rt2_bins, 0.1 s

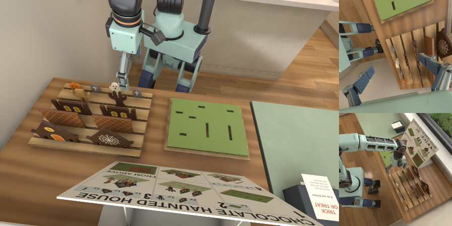R 428 58 165, -10 -15 -98, 94 31 -14, 138. Camera 772 340 545, -54 -21 -81, -45 89 7

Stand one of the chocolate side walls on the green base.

0 141 137 130 120 120 132 0
